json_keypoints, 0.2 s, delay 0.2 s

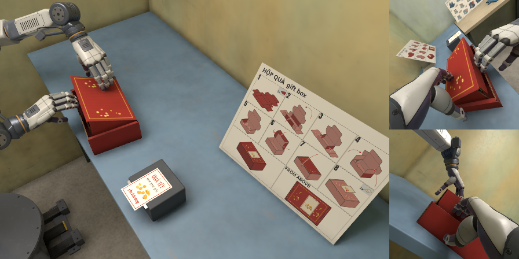R 530 71 875, 65 35 -67, 59 31 74, 60, tips 15 9 124, 21 84 125, 4 85 125, -12 84 122, -28 87 109. L 627 155 915, 5 -8 -100, -48 87 -9, 93, tips 15 7 125, 20 -101 125, 4 -100 125, -13 -101 122, -28 -99 105. Camera 781 -718 1604, 14 64 -76, 98 -22 -1
{"right": {"points": [451.4, 28.8, 955.0, 506.2, 58.6, 844.9, 553.5, 83.8, 904.4], "thumb": [14.9, 9.3, 124.1], "index": [21.3, 84.4, 125.0], "middle": [3.8, 84.6, 124.9], "ring": [-12.4, 83.9, 122.1], "little": [-27.7, 87.0, 109.0]}, "left": {"points": [621.4, 163.8, 1034.5, 599.8, 203.7, 910.0, 654.4, 105.7, 920.0], "thumb": [15.0, 6.8, 124.6], "index": [19.6, -101.3, 125.0], "middle": [4.2, -100.2, 125.0], "ring": [-12.7, -100.9, 121.7], "little": [-27.6, -99.2, 105.1]}}

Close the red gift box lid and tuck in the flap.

{"right": {"points": [421.9, 20.3, 964.6, 476.7, 50.2, 854.6, 523.8, 75.3, 913.7], "thumb": [15.3, 9.8, 124.3], "index": [20.4, 83.6, 125.3], "middle": [3.8, 84.0, 125.1], "ring": [-12.5, 87.3, 121.6], "little": [-27.7, 86.9, 108.7]}, "left": {"points": [619.4, 157.5, 1022.7, 595.3, 201.5, 900.6, 648.6, 105.0, 905.1], "thumb": [15.2, 7.1, 124.2], "index": [22.6, -97.4, 127.0], "middle": [4.2, -100.4, 125.0], "ring": [-12.6, -101.1, 121.6], "little": [-28.1, -100.5, 104.2]}}
